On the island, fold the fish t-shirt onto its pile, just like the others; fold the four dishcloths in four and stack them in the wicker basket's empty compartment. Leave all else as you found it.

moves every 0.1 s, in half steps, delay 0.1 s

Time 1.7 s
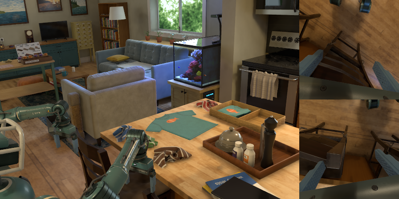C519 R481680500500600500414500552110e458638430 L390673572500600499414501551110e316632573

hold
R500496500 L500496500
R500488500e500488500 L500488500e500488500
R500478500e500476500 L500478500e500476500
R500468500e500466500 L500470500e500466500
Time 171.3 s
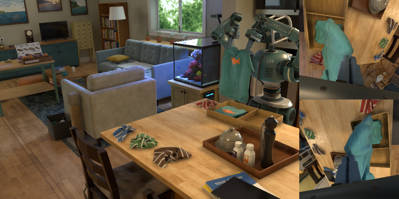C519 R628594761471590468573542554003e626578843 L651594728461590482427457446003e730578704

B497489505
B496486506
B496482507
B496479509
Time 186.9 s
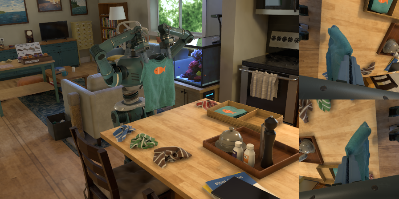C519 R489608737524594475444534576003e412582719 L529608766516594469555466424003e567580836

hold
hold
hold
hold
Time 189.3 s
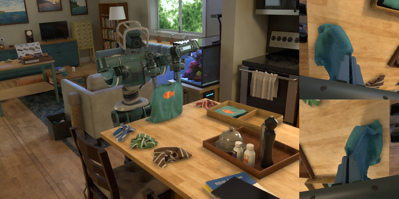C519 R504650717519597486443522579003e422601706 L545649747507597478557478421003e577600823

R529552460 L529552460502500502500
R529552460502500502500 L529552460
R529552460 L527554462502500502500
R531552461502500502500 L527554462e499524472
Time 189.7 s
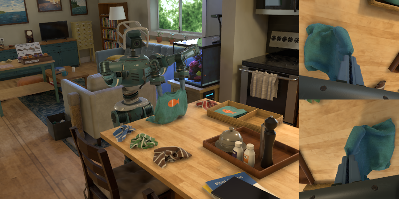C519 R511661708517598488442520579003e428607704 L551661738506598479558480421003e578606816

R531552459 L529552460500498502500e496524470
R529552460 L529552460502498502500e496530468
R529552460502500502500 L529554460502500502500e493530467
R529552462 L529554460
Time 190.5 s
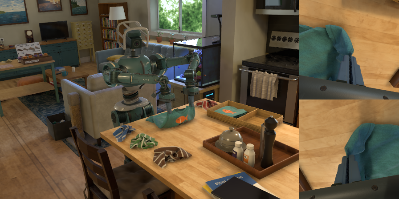C519 R524685691515598491442516580003e442622703 L564684720504598483558484420003e574621801

R531554461502500500500e543534510 L529554460
R529552462502500502500e545540513 L527554460502500502500
R527550462 L527552462
R523540471 L521540471
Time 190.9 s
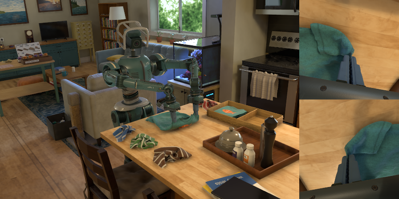C519 R530697682514599493441514580003e453630706 L570696711502599485558486420003e568630792

R516528478 L515526481
R511520484498500498500 L513520485
R511522486 L511522484498500498500
R511522484 L511524484
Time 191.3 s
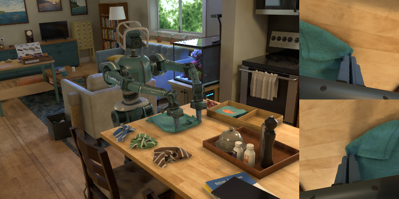C519 R534703677514599492441515580003e458635709 L574702707503599484558486420003e565635788

R511520486498500498500 L511522486
R506512491 L509512492
L502504498
hold
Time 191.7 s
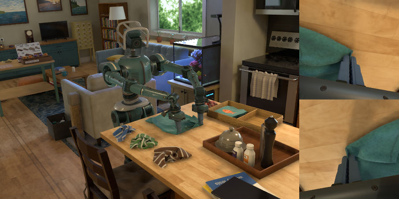C519 R535707675515598491441516579003e460638710 L576706704503599483558485420003e562638786

R500500498
hold
hold
hold
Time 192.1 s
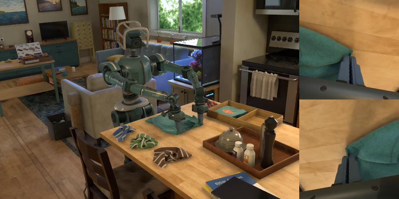C519 R535707675515598491441516579003e460638710 L576706704503599483558484420003e562638786

hold
R500502498500500500521 L502502498500500500521
R502504498 L502504498
L500504498
hold
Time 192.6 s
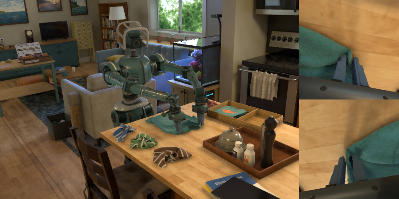C519 R536707674515598491441516579024e461638711 L576707704503599483558484420023e562639785

hold
L500500500
hold
hold
R511500494497500494500 L502500489493500497500
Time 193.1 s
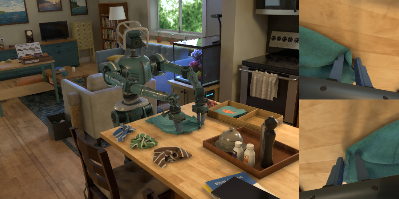C519 R536707674515598491441516579024e461638711 L576707704503599483558484420024e562639785

R520500488492500489500 L506500478487500494500
R522500488489500488500 L508498476487500494500
R522498488489500488500 L508498476487500494500
R522498488489500488500 L508498476484502493500
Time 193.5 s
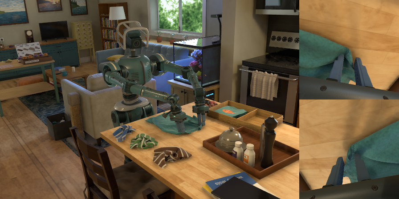C519 R540707672523596484443526578024e460639711 L577706699508596474557474422024e562639786

R524498489489498488500 L508498476484502493500e505496505
R524498487489498488500e502494502 L508498478484500493500e504492501
R522498488489500488500e502498500 L506498476485500495500
R522496488489500488500e502500500 L508500476485502495500
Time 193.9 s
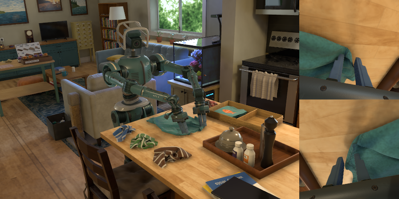C519 R545706669532592477445538575024e461639711 L579706694512592463555462425024e563638786

R520496490490498490500e500504500 L506496478487502494500
R515476491490498492500e491488496 L505480485489500494500
R507460495493500493500 L504462491491500494500
R503450493493500493500 L503454495493500493500
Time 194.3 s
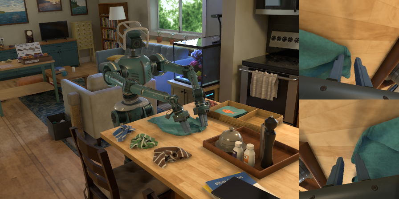C519 R549702667538588471448546571024e459636710 L580701690516588455552453429024e564636788

R498450500495500495500 L502452502495500495500
R472446516501502504500 L494448530504500501500
R443440532509502513500 L485438560514500507500
R428436541513500516500e443442481 L481434577518498509500e534440548
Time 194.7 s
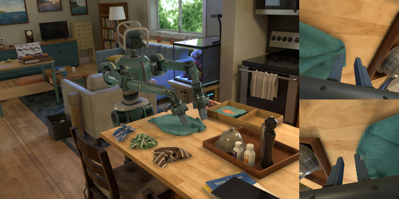C519 R543690670536589471447545572024e451628706 L579690697516589457553456427024e570627794

R429436543515500515500e446444486 L479436580518498509500e528440548
R429436543515500515500e447450490 L481436579520500508500
R429438544515500515500e450456494 L481438579520500510500
R427436545518502517500 L479436580520500510500
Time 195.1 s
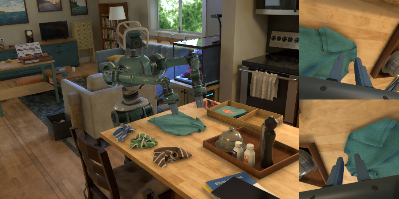C519 R527675680526595481443531576024e439616703 L574676714510595470556469423024e575616804

R427436543516502517500 L481434579520500508500
R429436543516500517500 L481434579520498508500
R427436543516500517500 L479436580520498510500
R427436543516500517500e458466506 L479436580520500510500e503464538
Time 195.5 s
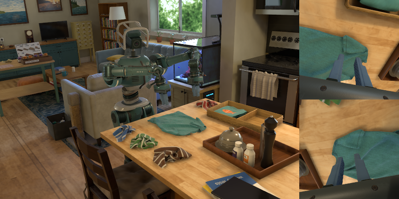C519 R512661689515599492442516580024e429609703 L570661731503599483558484420024e578608814

R432440540515500515500e463468507 L482440575520500508500
R458464525510500510500e478482504 L489462547513500506500
R485490509 L495488515
hold
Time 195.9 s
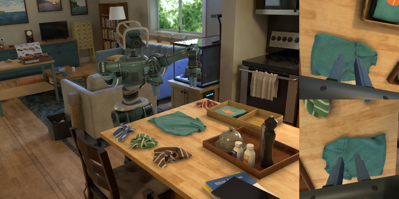C519 R502653694508600498441506580024e424605704 L567653742499600492559494419024e578603819

hold
R511512524502516500508 L500512492498498498508
R522524549502532498500 L501526484493494495500
R527528556502536498500 L502534479493494495500
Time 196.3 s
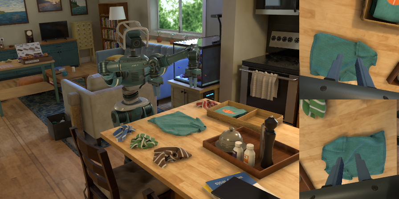C519 R505656700508600498451505587032e425605705 L567656740501599490560491421032e578604819

R529528553502536498500 L504532479493494495500
R527528554504536497500e524492508 L502532477491496496500
R527528554503538495500e524490509 L500532478491496496500
R527526554501538496500e528492509 L500532480491494494500
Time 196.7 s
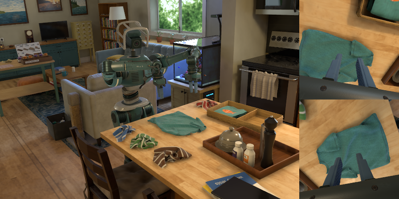C519 R511662712510599497477505597032e431603706 L568663735505599484563485424032e579607817

R527528554502536498500e532494508 L502530479491494494500
R527530554504536497500e534494510 L502530479493496495500
R527530554504538497500 L502532479493496495500
R525528554501538496500 L502532479491494496500
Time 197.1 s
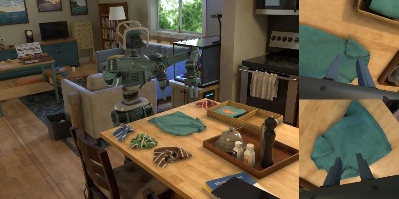C519 R517668724511599496506503600032e439602708 L568670730510597479565477427032e578610814

R525526554501536496500 L502530479491494494500
R527528554504536497500 L502530479491494494500
R527528552504536497500 L502530479491494496500
R527528552501536496500 L502532479493496495500
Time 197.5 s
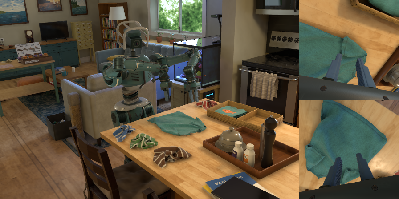C519 R523674736512599494533501594032e448601712 L569677726516595473567470432032e578612812

R527528554501536496500e549492529 L502532481493496495500e493506485
R528534548500532498500e551496533 L499530486495496497500
R528538539498526500500e553506530 L498528490
R529540535498524502500e553514530 L498528492
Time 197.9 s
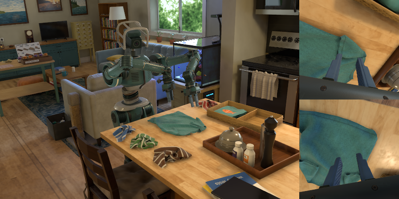C519 R529682746511599491555502584032e460601719 L569684722519594470568466435032e577614808

R529540535498524502500e551516533 L498528492
R527540535498524502500e552518535 L497530494
R527540535498522502500e550520537 L497530494
R527540535498522502500 L499528494
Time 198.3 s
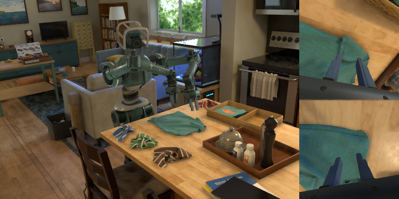C519 R535691754507599488569504572032e472605727 L568690721519594470568466435032e577618806

R527542535496522503500 L498528492
R529540535496522501500 L496530493
R527536533498522500500e538546527 L497528494
R516522519e520536510 L499516496
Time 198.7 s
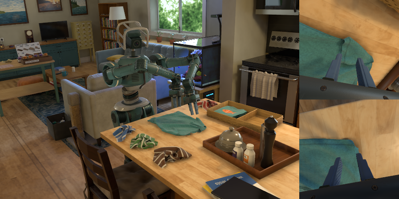C519 R541699762503599485580507559032e481613735 L568697720519594470568466435032e576621803

R503508506500504500500e506516501
Re500502498
hold
hold
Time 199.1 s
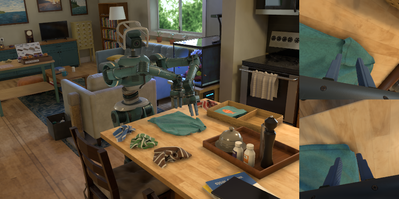C519 R542700762502599485581507558032e482615735 L568697719519594470568466435032e576621803

hold
R502512498497500496500e501514496 L500514500503500506500
R502526498493500495500e503528493 L502526500508500509500
R502530498493500495500e502534491 L502532500510500510500
R501530496493500495500e503532493 L500532500510500510500
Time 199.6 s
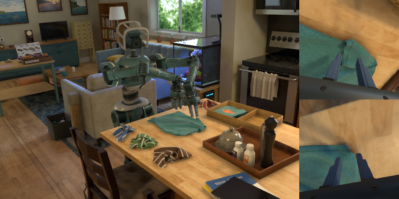C519 R542704762505598482581507558032e483620734 L568701719515595474569471434032e575625802

R499530496493500493500e504524497 L500532500510500508500
R500528498493500493500e504524499 L502528500508500509500
R500516500495500497500e502520498 L500516500
L500506500502500502500
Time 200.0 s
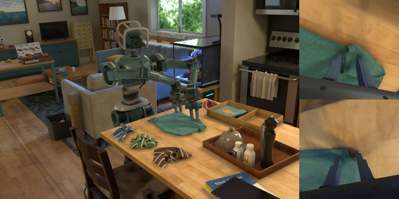C519 R542710761509597477582507557031e483625733 L568707719508598480571480432032e574629799

hold
L500500500
hold
hold
L502500500
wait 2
R498504498500500502493 L500500502500500500493
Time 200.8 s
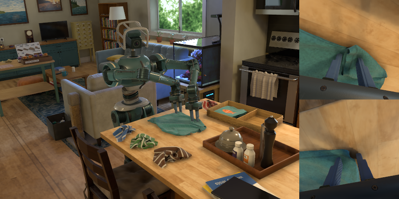C519 R542710761509597476582507557032e483625733 L568707719508598481571481432032e574629799

R497504496 L499500504
R495502495500500500493 L499500504
R493502493 L496500503500500500493
R493502493498500502493 L496500503
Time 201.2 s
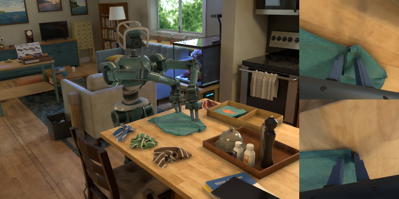C519 R541710761509597477582506558021e482625732 L568707720508598481571481432021e575629800

R495502495498500502500 L497500505500500500493
R497502496500500500494
L500500500500500500496
R500502498500500500497
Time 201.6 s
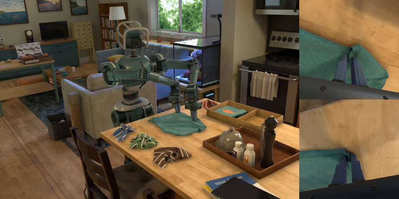C519 R540710760509597476582507557008e482625731 L568707720508598481571481432007e575629800

L500500500500500500497
R500502500500500502497
R500498500502500500500 L498496498
R500492502504498497500 L493488497498496500500
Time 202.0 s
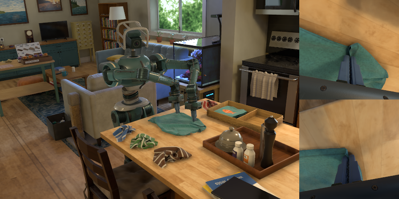C519 R540710760508597476582507557003e482625731 L568707720508598481571481432002e575629800

R500486500503498495504 L491480496498494498500
R500484500503498495500 L491478498500494498504
R500484500503498495500 L489478498500494498500
R500484500503500495500 L489480496500494500500
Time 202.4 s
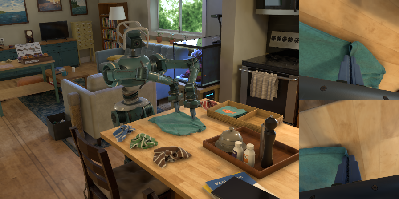C519 R540707760512597479581503559003e480623729 L566703720510598480574480435002e574626800

R498488500503500495500 L493486497500496500500
hold
hold
L502500500
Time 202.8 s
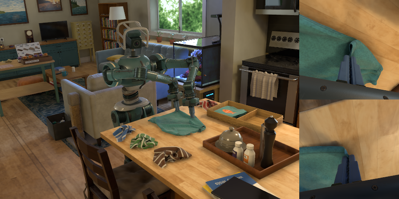C519 R540705760515597481581500559003e479622728 L564701719510597480575479437002e574625799

R498498498502498498500 L497496496500496500500
R490492490506496491500 L486490489500490500500
R482486483511496484500 L478484482500484500500
R478484484513496483500e450486453 L473480479500482500500e477484474
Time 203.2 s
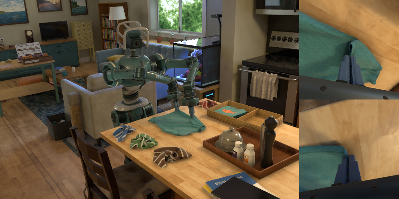C519 R539704759519597484580494560003e473621722 L563699718511597481578479441002e572624797

R481486485513494483500e451488459 L473484479500482500500
R483494487509494486500 L474492481500482500500
R486500489508496490500 L474498481500480500500
R487504488508498490500 L473500479500480500500
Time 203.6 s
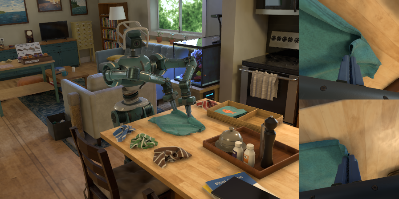C519 R534702756531595493576480562003e464620714 L557696713514597483586479453002e566622791

R487504488508498488500 L473502479500482500500
R486502491508496488500 L473502479500480500500
R486502491508496490500 L474504481500480500500
R486508491507498493500 L474514481500482500500
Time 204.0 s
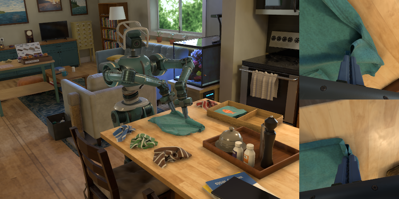C519 R531702754539592500572469562003e456622709 L551696708517597485592479467002e560624785

R488512490507498493500 L474524481500480498500
R488510490506498491500 L474528483499480496500
R487510488504498491500 L472528483497480496500e462512471
R486512489504496491500 L472526481498480498500
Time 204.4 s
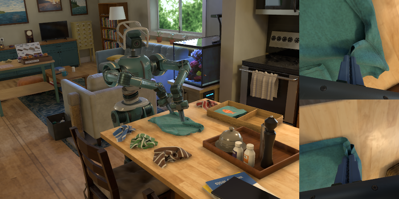C519 R528704752545589505569462562003e450625705 L545701704521597488595477481002e552627779

R488510492505496493500 L477520484500484498500
L488512492
hold
R502500500
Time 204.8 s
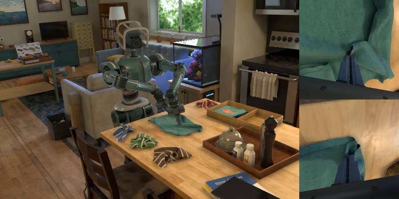C519 R526706750548587508566458562003e446627704 L542705701524597489596475490002e548630776

hold
hold
hold
R490500502502500500500 L502500491498498500500
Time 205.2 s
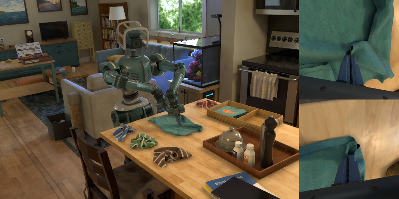C519 R527706750548587508566458562003e446627704 L542705701523597489596475490002e548630776

R480500504502500502500 L503500483
R476500503502500502500e487492496 L502500481498498500500
R476500503502500502500 L504500481496496501500
R476500505502500502500 L504502481
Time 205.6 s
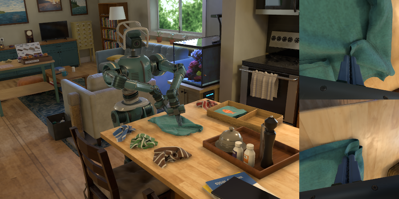C519 R522706751547587509567457561003e443626703 L542705698523596488597476492002e545632774

R478500504502500502500 L502502481498498500500
R486500501502500502500
hold
hold
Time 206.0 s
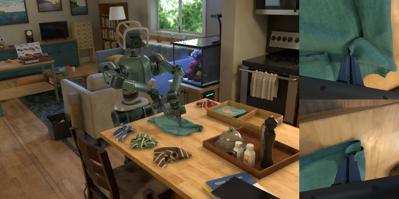C519 R519706751546588511567457560003e440626702 L543705695523596487597476493002e543633773

hold
hold
L506500491492494502500
R502502502 L511502484486488503500
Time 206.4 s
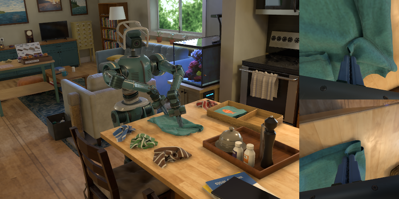C519 R519706752546588511567457561003e441626702 L543705695523596486597476494002e543633774

L511504484485486505500
R502502502 L511502484485486505500
L508500490
hold
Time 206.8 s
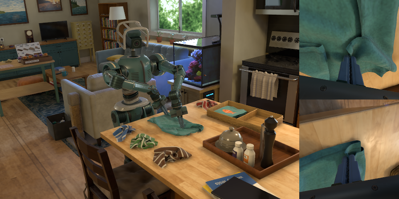C519 R519706752546588511567457561003e441627702 L546705691522595478598479506002e545634774

L500500498500498500500
hold
hold
R500500500500500500515 L500500500500500500518
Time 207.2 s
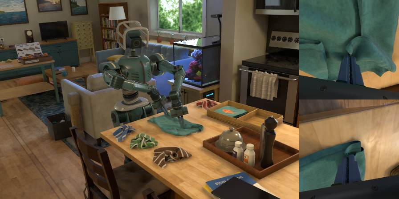C519 R519706752546588511567457561003e441627702 L546705691522595478597479507002e545634774

R498500498
R495500497 L498500498
hold
hold
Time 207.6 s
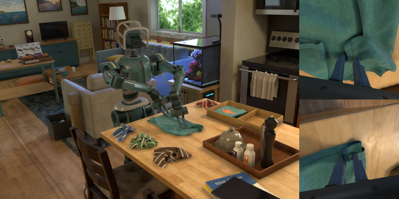C519 R519706751546588511567457561018e440627702 L545705691522595478597479507020e544634774

hold
hold
hold
R495492497 L498490498500500502500
R491484494498502502500 L498480498
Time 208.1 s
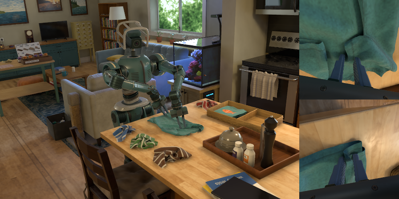C519 R518706751546588511567457561018e440626702 L545705691522595478598480507020e544634774

R491478494 L497478496498500502500
R491478494496500503500 L496480499499500504500
R491480494 L498478498
R490478490497498505500 L498476500500500502500
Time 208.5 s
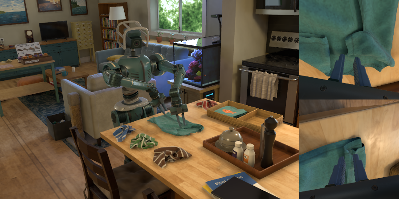C519 R516701750545589509568459561018e438622702 L544700690519595477598482507020e545631775

R476472472493488507500e472460501 L501470516499496504500
R462466452488476511500e453450501 L507464535499490506500e540458527
R457462445486470513500 L508460543500488508500e545452534
R457460445486470513500 L508462543498488509500
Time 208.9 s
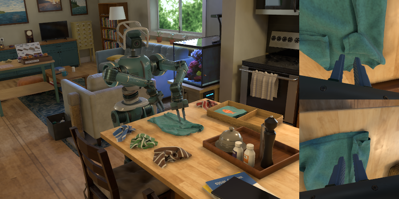C519 R509694741537592508561469573018e429613702 L545692696517596478598486513020e553624780

R457460445486470513500 L508462543498486509500
R459460445486468513500 L511462545499486506500
R458460443486468513500 L509462545499488506500
R456462443486470513500 L508462543500488508500
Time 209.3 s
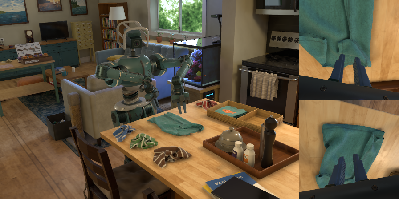C519 R500685728527596506544482588018e417609703 L547684706514596477597492524020e562616788

R458460441484470513500e461486508 L510460543500488508500
R458460441484468513500e465482511 L511462545500488508500
R458460443486470513500 L509462545500486508500
R461464448486472513500 L508464541499488506500e520472539
